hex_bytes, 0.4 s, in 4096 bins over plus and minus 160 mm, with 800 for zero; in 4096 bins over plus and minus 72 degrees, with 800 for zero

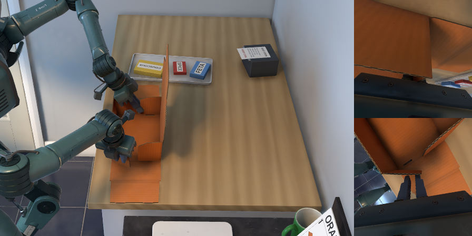R -141 1128 1172, 10 94 34, 95 2 -32, 12. L -97 1155 1446, 54 84 1, -2 0 100, 2. Base. Camera 1187, 2 64 77, 100 -3 0

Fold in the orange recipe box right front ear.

B226B79F4871680815E2F800800800800800800FFF800800800
